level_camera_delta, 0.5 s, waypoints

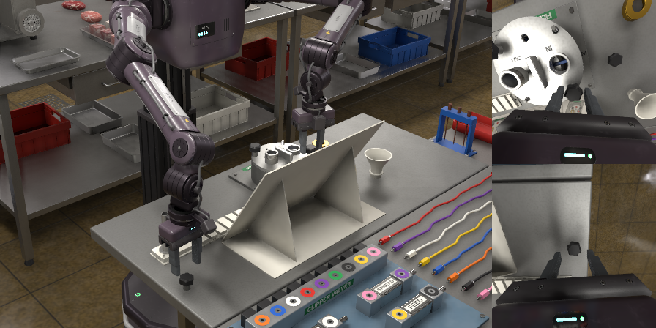R -121 943 1237, 0 100 0, -70 0 -72, 50. L 197 905 1729, 0 100 0, 94 0 35, 39. Base. Camera 1013, 1 49 87, 100 -1 0

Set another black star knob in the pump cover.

R500500500 L500500500500629499461 B500500500
